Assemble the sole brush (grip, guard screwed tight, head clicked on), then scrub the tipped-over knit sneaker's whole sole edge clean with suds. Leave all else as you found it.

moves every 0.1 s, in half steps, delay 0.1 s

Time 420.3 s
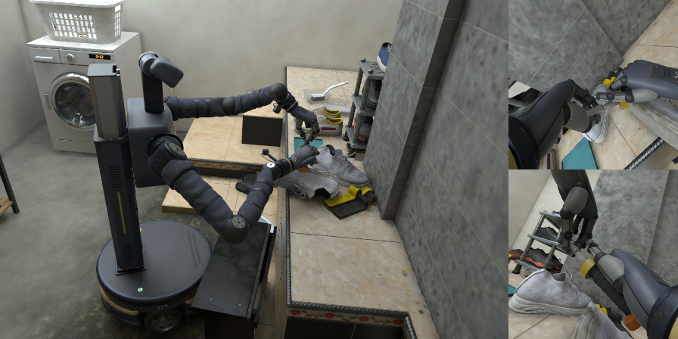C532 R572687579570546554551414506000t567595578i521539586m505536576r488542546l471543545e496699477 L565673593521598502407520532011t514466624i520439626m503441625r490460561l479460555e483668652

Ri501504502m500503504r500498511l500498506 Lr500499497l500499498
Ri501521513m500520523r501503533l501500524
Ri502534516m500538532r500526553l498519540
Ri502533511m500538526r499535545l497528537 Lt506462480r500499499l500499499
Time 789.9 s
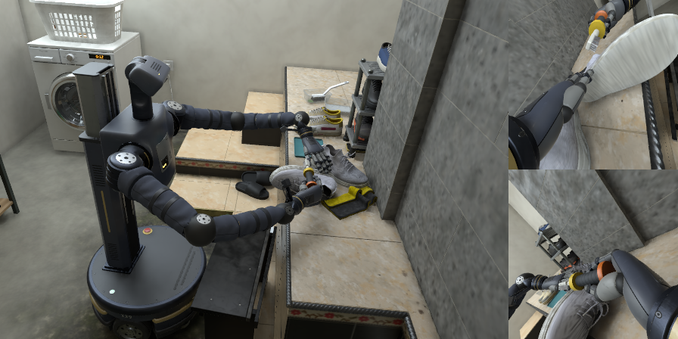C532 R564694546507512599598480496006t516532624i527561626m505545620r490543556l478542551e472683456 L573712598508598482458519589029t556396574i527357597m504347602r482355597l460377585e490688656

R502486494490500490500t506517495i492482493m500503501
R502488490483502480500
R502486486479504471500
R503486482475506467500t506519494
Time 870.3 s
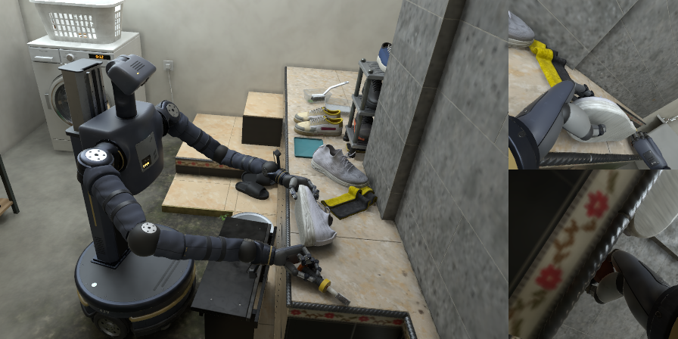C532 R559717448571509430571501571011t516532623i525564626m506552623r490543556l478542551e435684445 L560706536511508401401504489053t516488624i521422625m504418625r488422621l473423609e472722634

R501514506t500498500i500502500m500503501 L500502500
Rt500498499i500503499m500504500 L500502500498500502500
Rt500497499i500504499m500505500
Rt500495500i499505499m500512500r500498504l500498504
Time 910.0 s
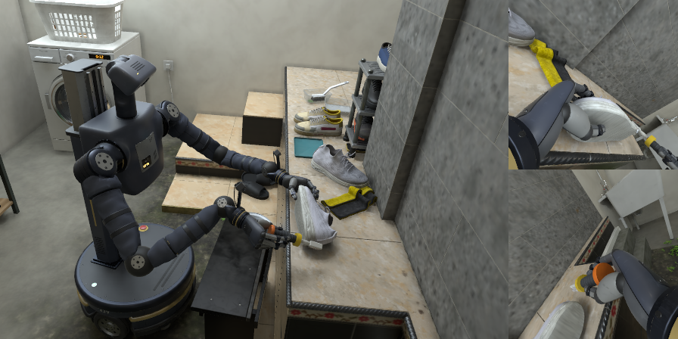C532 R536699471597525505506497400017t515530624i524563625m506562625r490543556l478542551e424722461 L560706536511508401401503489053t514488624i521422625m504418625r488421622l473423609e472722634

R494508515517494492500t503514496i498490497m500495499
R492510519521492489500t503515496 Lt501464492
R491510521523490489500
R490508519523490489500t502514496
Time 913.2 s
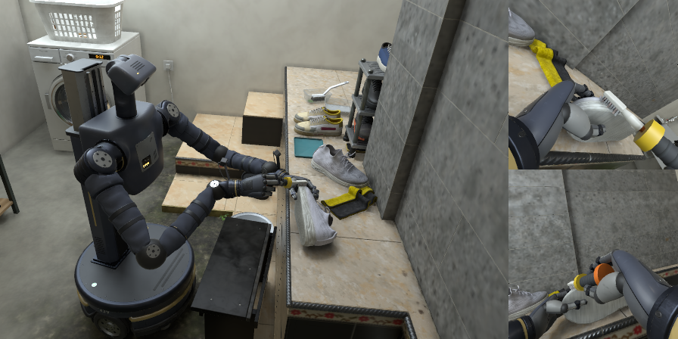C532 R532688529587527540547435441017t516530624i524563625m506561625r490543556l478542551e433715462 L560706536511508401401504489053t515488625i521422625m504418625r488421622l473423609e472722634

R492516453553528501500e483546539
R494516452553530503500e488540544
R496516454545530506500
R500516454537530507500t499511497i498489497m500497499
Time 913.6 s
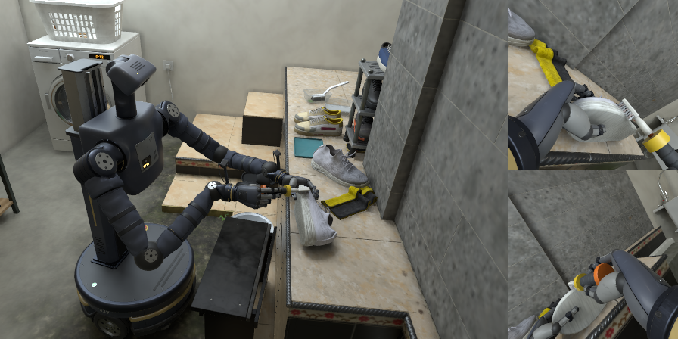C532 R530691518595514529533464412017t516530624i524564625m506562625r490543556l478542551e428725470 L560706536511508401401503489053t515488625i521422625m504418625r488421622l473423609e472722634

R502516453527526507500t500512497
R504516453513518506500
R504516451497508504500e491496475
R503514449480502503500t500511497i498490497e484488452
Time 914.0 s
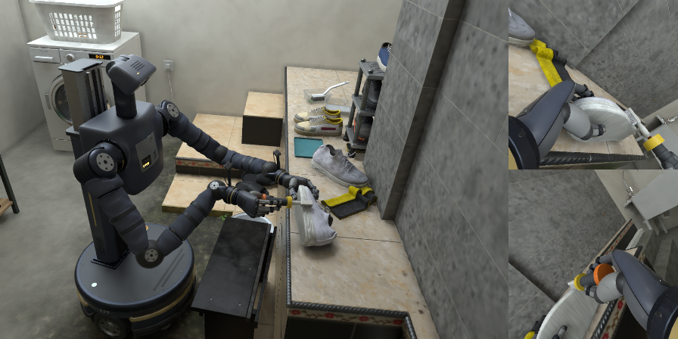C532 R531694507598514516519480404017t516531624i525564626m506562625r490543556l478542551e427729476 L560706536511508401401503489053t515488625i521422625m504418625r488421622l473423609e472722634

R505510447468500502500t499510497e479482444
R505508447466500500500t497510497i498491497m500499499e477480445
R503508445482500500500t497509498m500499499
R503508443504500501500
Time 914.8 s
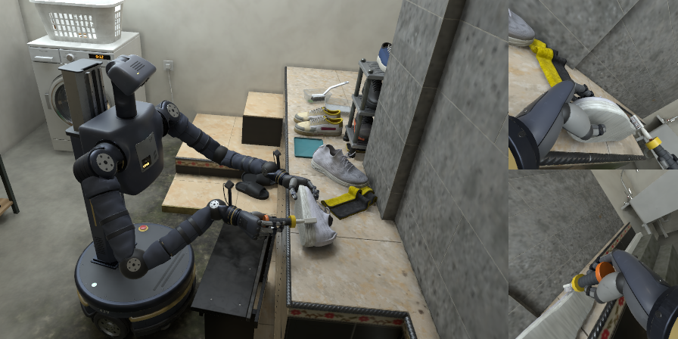C532 R533698485598514516519481404016t515530624i524563625m506559623r490543556l478542551e419726462 L560706536511508401401503489053t516488625i521422625m504418625r488421622l473423609e472722633

hold
Rt500507498i498492498m500501500 Lt499464491m500510498
R500500500i498493498
R499502496502500502500t501506498
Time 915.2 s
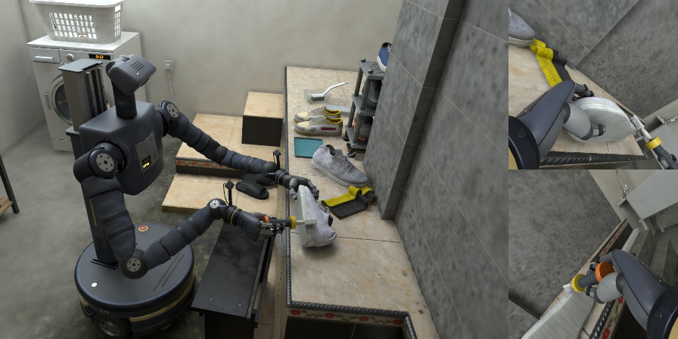C532 R533698485598514516518484403017t515530624i524564626m506560624r490543556l478542551e419726461 L560706536511508401401503489053t515488625i521422625m504418625r488421622l473423609e472722633

R500508484525502503500t501507498m500499500
R502516471549502502500t501509498i499491498
R502518471551502501500t501512497i499490497m500497499e493510507
R501514476541502503500e496504503
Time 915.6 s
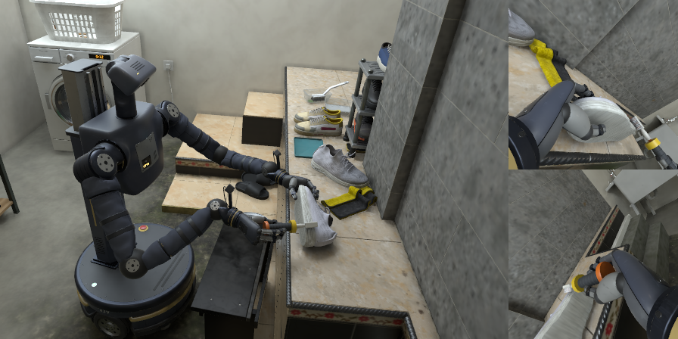C532 R533700481598511518518507402017t516530624i524563626m506559624r490543556l478542551e418727463 L560706536511508401401503489053t515488625i521422625m504418625r488421622l473423609e472722633

R500502482525502503500i498490497e498500498
R502488484508500501500t501511497i498491497e501494492
R505474475t501510498m500499500e504484483
R506470467494502503500t502509498e507478479
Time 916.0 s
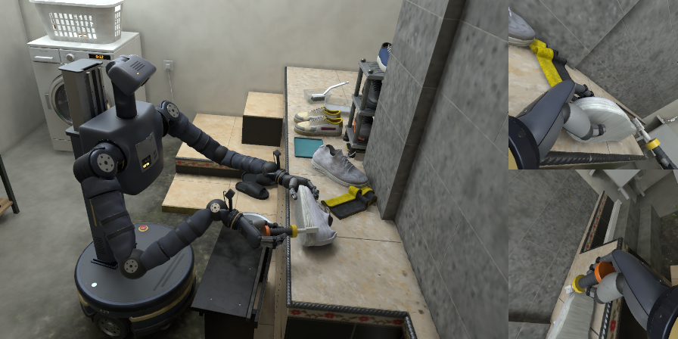C532 R533700476598509519517522404016t514530624i524563625m506559624r490543556l478542551e418727462 L560706536511508401401503489053t515488625i521422625m504418625r488421622l473423609e472722634

R509482473475508511500i499492498e518476484
R510500487460514519500t502508498e528480494
R509508495464514519500t502507498i499493498m500501500e524486501
R506506499477508513500t502506499i499494498
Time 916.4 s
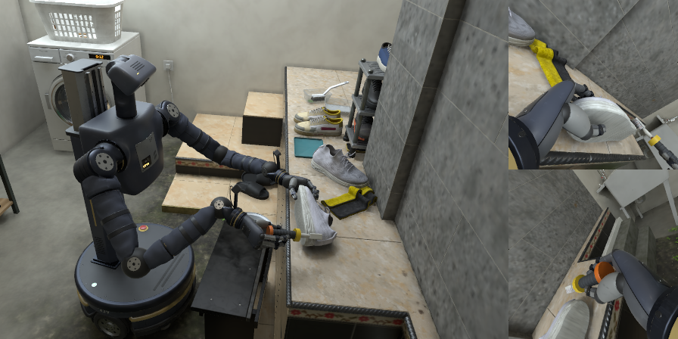C532 R535698471597522509509504400016t514529624i524563626m506559624r490543556l478542551e422723459 L560706536511508401401503489053t515488625i521422625m504418625r488421622l473423609e472722634

R504504499489504506500t502505499i499495499r500499501l501499501
Rt502506499r500499502l501499502 Lt498464491r502506499
Rt503507498
hold
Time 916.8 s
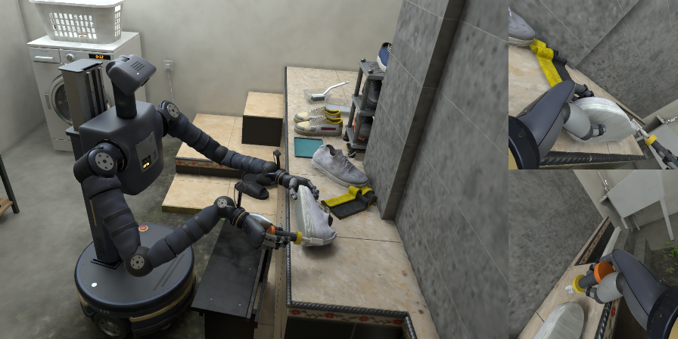C532 R536699471596526505506496400018t514529624i524563626m506560624r490542557l479541552e424721460 L560706536511508401401503489053t515488625i521422625m504418625r488421622l473423609e472722634

Rt503506499
Rt502506499i499494498
R498498500t502508499i499493498m500499500
R497490494t502508498r500500499l500500499
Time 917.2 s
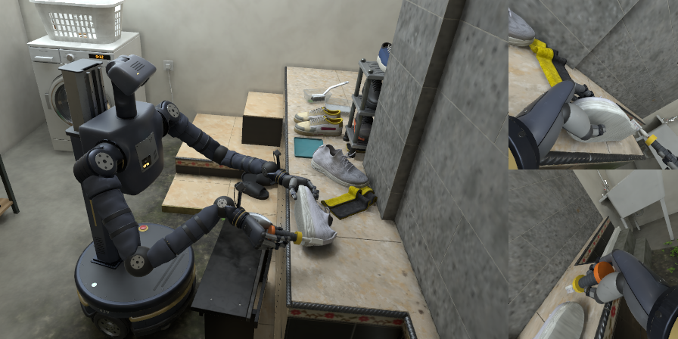C532 R536699471596526505506496400018t515529624i524563626m506560624r490542558l479541553e424721460 L560706536511508401401503489053t515488625i521422625m504418625r489421622l473423609e472722634

R498480486t502507498i499494498
R496464472t502506498i499495498m500501500
R495452462t502504499i499496499r500500501l500500501
R494442456t502506499i499495499r500500502l500500502e502468469 L499498496
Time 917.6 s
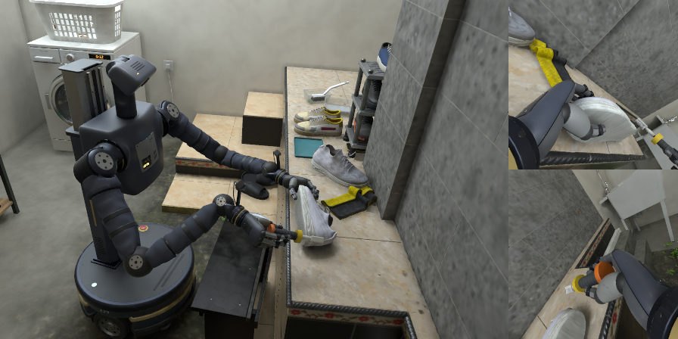C532 R535693467596526505506496400018t515529624i524563626m506560624r490542557l478541552e424720458 L560706536511508401401503489053t515488625i521422625m504418625r489421622l473423609e472722634

R494440456t502510498i499493498m500498500e502466467 L499496490r500505500
R492440457t502512497i499492497m500497499r499500499l500500499e500468472 L497492480
R493444459r499501498e501472476 L498490470502498500500
R496458468t502509498i498493498l500501498e500478482 L498490456502494500500
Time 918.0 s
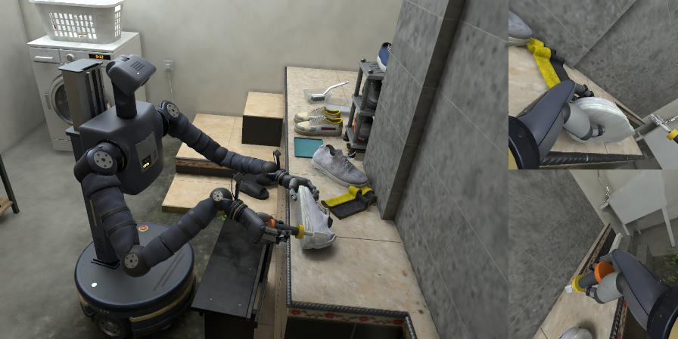C532 R534680457596526505506496400017t515530624i524563625m506560624r490542558l478541553e425713452 L559705533511508401401503489053t513488624i521423625m504418625r488421622l473423609e472723632

R497474480m500499500r500501498 L497494444502492500500
Rt503509498 L496494440502492500500
R500496498500500498500 L494494440502492500500t503464491i500520495
R500498500t503508498m500499500 L494494442502490502500e486510425
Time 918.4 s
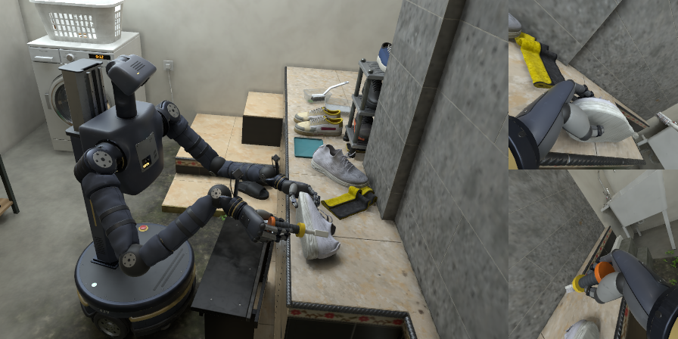C532 R533676453596526505506496400017t515530624i523563626m506560624r490543556l478542551e425710449 L559704521516511402401503484053t511489624i521423625m504418625r488420622l473423609e470728617

Rt502507498i500493498 L496496442502490502500e486506427
Rt502506499m499500500r500499501 L497496446500492500500e484504427
Ri499494499m500501500l501499501 L495502450502494500500t505464491
Rr500499502l501499502 L495508464
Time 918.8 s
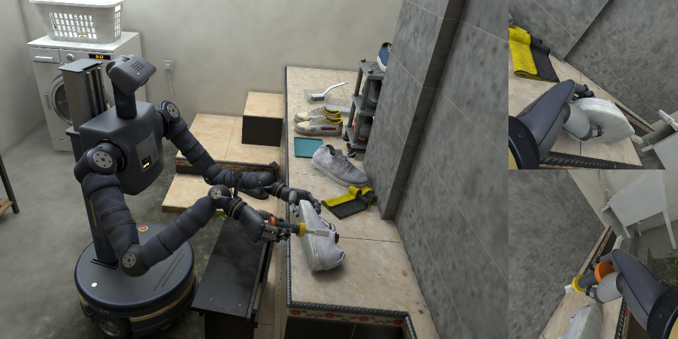C532 R534676453597525505506496400017t515529624i524563626m506560624r490543557l478542551e425710449 L558704509522513403402503478053t512489624i522423625m504418625r488420622l473423609e468729601

Rt502506499 L497510478500498500500
Rt501505499i499495498r500500502 L499512490
Rt501504499r500499502l501499502 L499510494
Rt501503499i500496499m500501500r500499503 L499510496
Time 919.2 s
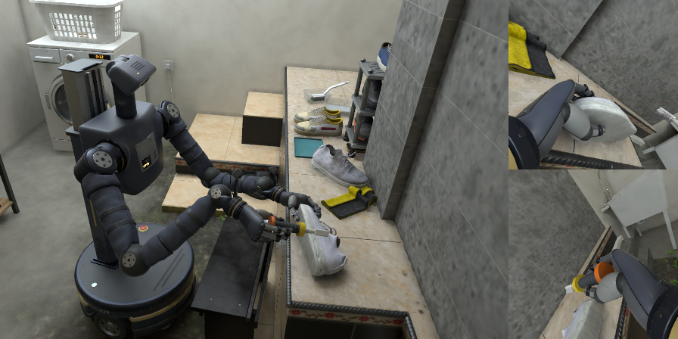C532 R533675454597525505506496400018t515529625i523563626m506561624r490542559l478541553e425710449 L558705505524513404403503477053t515488624i522423625m504418625r488421622l473423609e466729594

Rl500499502 L499508496
Rt501506499m500499500
Rt502509498i499494498r500500499
Rt502510498m500498499r500501498l501501498
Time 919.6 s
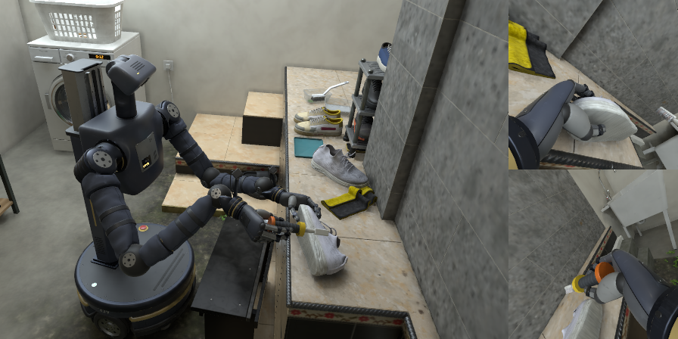C532 R533675454597525505506496400018t515529625i524563626m506561625r490541561l478540555e425710449 L558706505524513404403503477053t515488624i522422625m504418625r488421622l473423609e465729594

Rt502508498r500501497
Rt502506499i499495499
R500502498m500500501r500500499
hold
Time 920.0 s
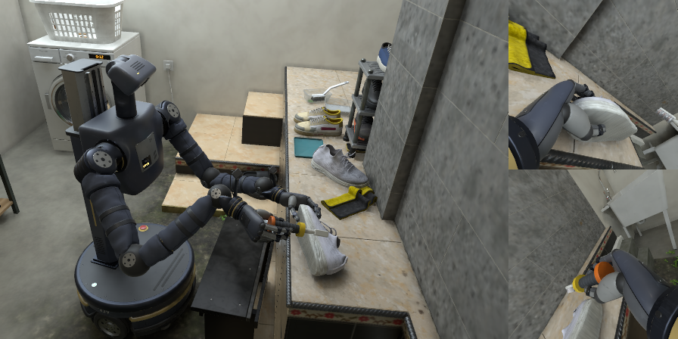C532 R533675454597525505506496400017t515529625i524563626m506560624r490542559l479540553e425710449 L558706505524513404403503477053t515488624i522422625m504418625r488421622l473423609e465729594

hold
Rt502505499r500500501l500500501
Rt502504499i499496499m500501500r500499502
Rr500499502l500499502 Lt501469494i498512498m500508498r501506499
Rr500499502 Lt500486500i499499499m499500499r501502499l500499500
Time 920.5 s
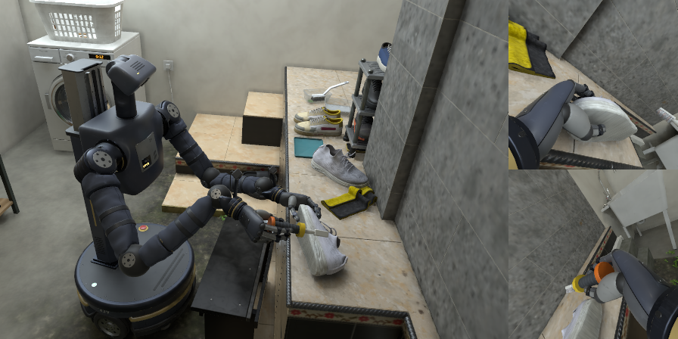C532 R533676453597525505506496400018t515529625i524563626m506561625r490541560l479540554e424710449 L558706505524513404403503477053t515488624i522422625m504418625r488421622l473423609e465729594

Rt501504499i500496499l500500502 Lt503514501i499477496m499486497r500488499l499490499
Rr500500501 Lt501539490i500457487m500467492r500467493l498478495
Lt499546483i500456484m500457485r499456486l496464484
Lt499533482l498468481
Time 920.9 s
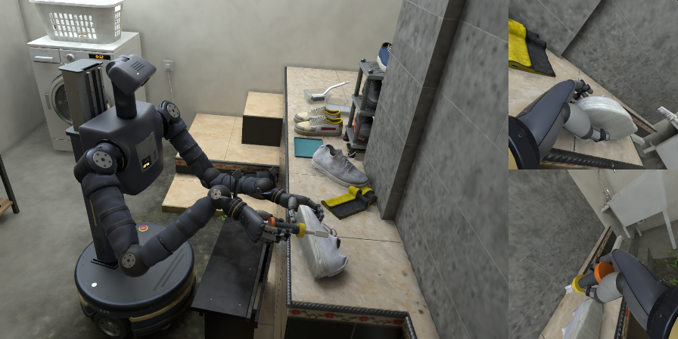C532 R533676453597525505506496400019t515529625i524563626m506561625r490541562l478540556e424710449 L558707504523514404403503477096t517512622i521390618m504395620r488398619l471407607e465729594

Lt498515489i500488492r500483491l499474479
Lt500506495m500494496r500491494l501488489
Lt499502497l500494493
L499494506
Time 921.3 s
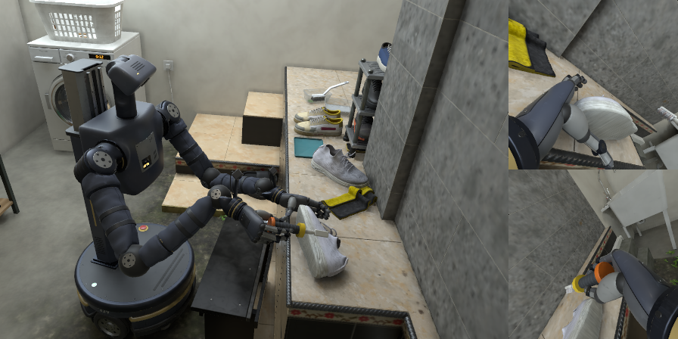C532 R533676453597525505506496400019t515529625i524563626m506561625r490541562l478540556e424710449 L558707504523514404403503477096t515536608i521371607m504370609r488371606l469376585e465729594

Rr500500501 L496484519500500498500t500501499
L493476535
Rt501503499 L489466552e511504555
L487456556508502497500e531488581
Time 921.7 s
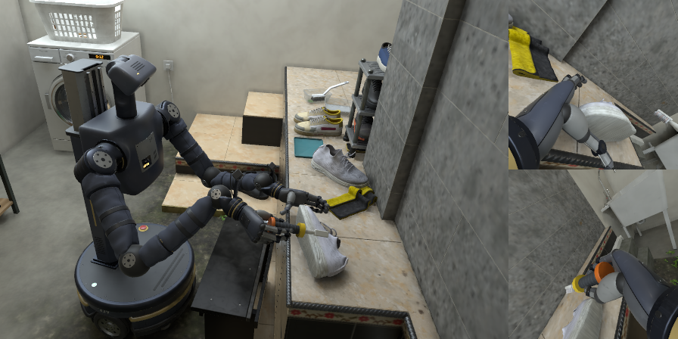C532 R533676453597525505506496400019t515529625i524563626m506561625r490541563l478540557e425710449 L557703510524513404403504477096t515537606i521370607m504369608r488369605l470377586e465730597

L489450552519506491500e548468589
Rt502507499i499495499m500499500 L489444542534512485500
Rt502509498i499495498m500498499r500500498l501500499 L491438527550516479500
Ri499494498r500500497l500500498 L497438521559518476500
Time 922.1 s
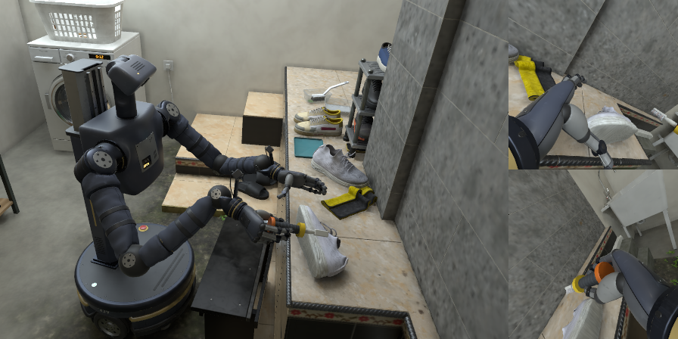C532 R533676453597525505506496400018t515529624i524563626m506561625r490541563l478540557e424710449 L554692520520530407403515484096t515537606i521370607m504369608r488369605l470377586e474724615

Rt502507498 L501444520561518476500
Ri499494499r500501498l500501498 L509454521561518476500t500495505i500505505m500505505r500506505l501503503
L518466518561518476500
Rt503509498i499493498r500501498l500501498 L528482514559518476500i500505504m500505504
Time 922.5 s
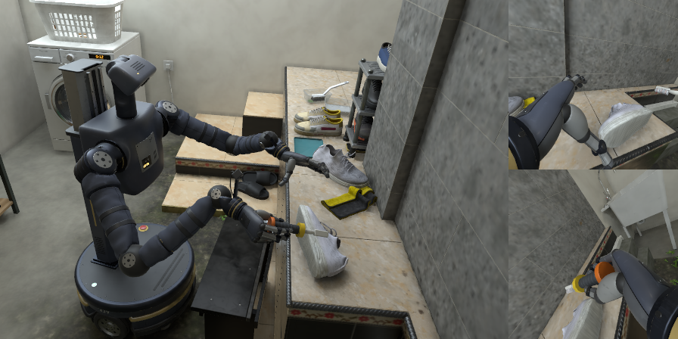C532 R533676453597525505506496400017t515529624i524563626m506560624r490541560l478541554e424710449 L556682525518566427407535509096t515534609i521373609m504372611r488372607l471379589e488703624

Rt503508499i499494498 L536494511559518476500m500502500
L540502513559518476500t500492504i500506503m500503501
Rt502507499 L542504513559518476500t500499500i500501500m501500500
Rt502506498i499495498m500501500l501499501 L542510511561518474500t500495503i500503502m500502502
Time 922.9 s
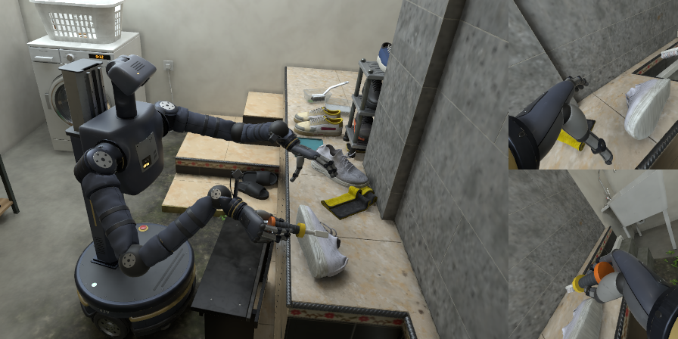C532 R533676453597525505506496400017t515529625i524563626m506560624r490542558l478541553e425710449 L564683530524588460417540539096t515528613i521379613m504376613r488375610l472382591e495686623

Rt502505499i499495499r500500501 L539514509561518474500t500503499i500497499m500500501e510446470
Rt501504499i499496499r500499502l501499502 L542526511559518476500t500499500i499500500
Rt502506499i499495499m500499500r500499503 L548540516555516477500t500503498i500498499
Rr499500501 L553554517551516477500t500502499
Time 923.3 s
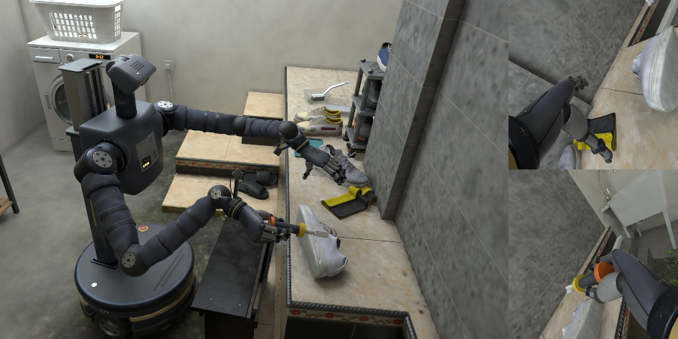C532 R533676453597525505506496400018t515529625i524564626m506561624r490541560l479540554e424710449 L574687534537593497431530566096t515529613i521378613m504376614r488375610l472382591e497675616

L551560518549516477500
L546562514550514479500
Rt501505499 L544562514550514479500
Rt501504499m500501500r500500501 L538550513540512483500
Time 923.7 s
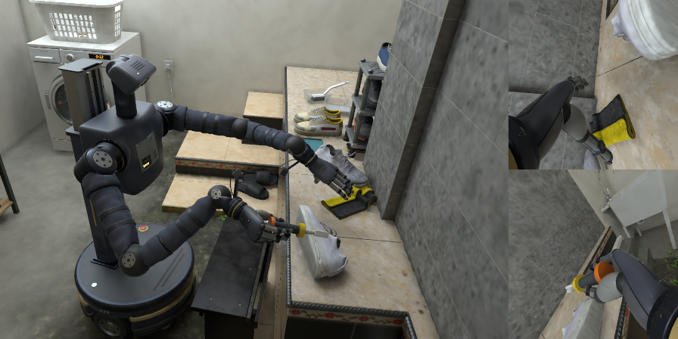C532 R533676453597525505506496400018t515529625i524564626m506561625r490541560l479540555e424710449 L585700538552581526442511581096t515531612i521377613m504376614r488375610l472382591e497674608

Rt501503499i500496499l500500501 L526536511527508488500
Rr500500502l500500502 L513520504515506492500
L504506501
Rt502507499i499495499m500498500l501500500
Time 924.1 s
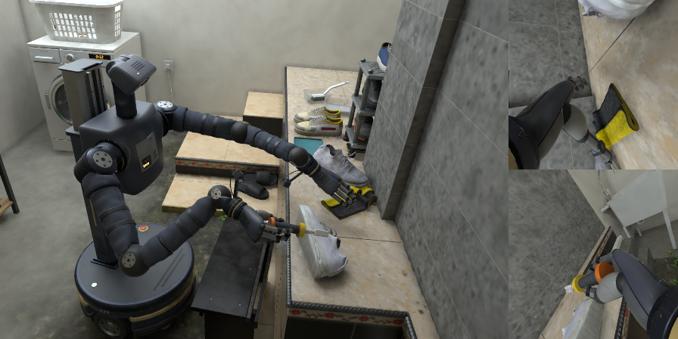C532 R533676453597525505506496400019t515529624i524563626m506561625r490541562l478540556e424710449 L591707541560571537448500585096t515531612i521377613m504376614r488375610l472382591e496675603

Rt502509498i499494498m500497499r500500498l501500498 L500498500
Rt502510498
Rt502507498m500499499r500500497l500500498
Rt502506499i499495499m500501500r500501498l500501498
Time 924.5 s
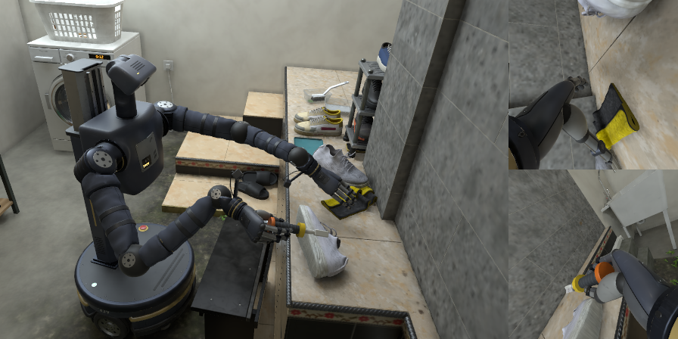C532 R533676453597525505506496400017t515530624i524563626m506560624r490541560l479540555e424710449 L591706541560571537448500585096t515531612i521377613m504376614r488375610l472382591e496675603

Rt502505499l500500499
Rt502506499 L500504502
Rm500499500r500500501 L504514503
Rt502505499l500500501 L511526507498500498500
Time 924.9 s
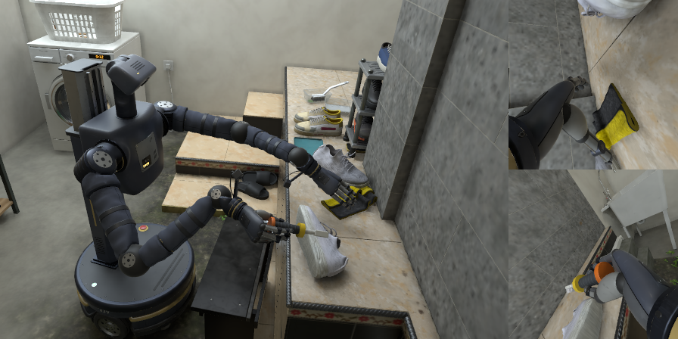C532 R533676453597525505506496400018t515529625i524563626m506561624r490542559l478540553e424710449 L591707541560571537448500585096t515531612i521377613m504376614r488375610l472382591e496676603

Ri499495499m500500501 L515540508
Rt501504499i499496499r500499501l501500502 L517550510498498498500
Rt501503499m500501500r500499502 L517550508496498499500
Rr500499502l501499502 L513542508
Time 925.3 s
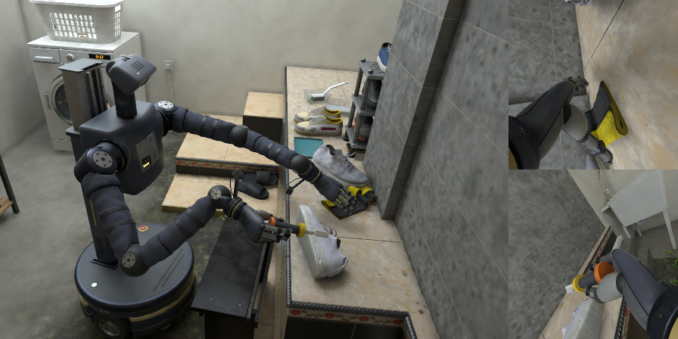C532 R533676453597525505506496400018t515529625i524563626m506561625r490541560l479540555e424710449 L594716542561571536447502585096t515531612i521377613m504376614r488375610l472382591e496679601

Ri500497499r500500502 L507530505
Ri500496499l500500501 L502518500
Rt501508499i499495499m500498500 L500510500
Rt502509498i499494498m500497499r500500498l500501498 L500506500
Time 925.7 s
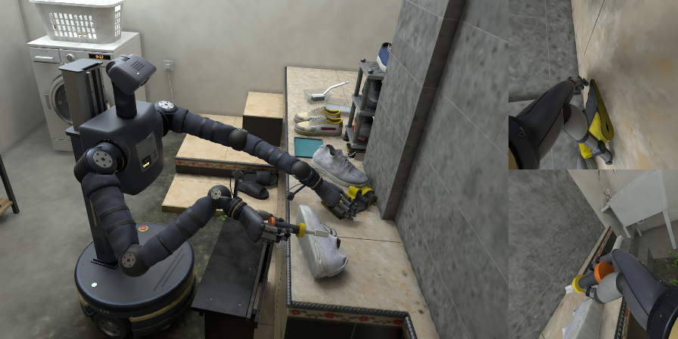C532 R533676453597525505506496400019t515528624i524563626m506561625r490541563l479539557e424710449 L596722543561571535447503585096t515531612i521377613m504376614r488375610l472382591e495683599

Rt502509498r500500497
Rt502507498m500499499
Rt502505499i499495499m500501500r500501498l500500499 Lt500497502i500503502m500502502r500503502l500499500
Rt502504499i499496499r500501500 Li500502501m500501500
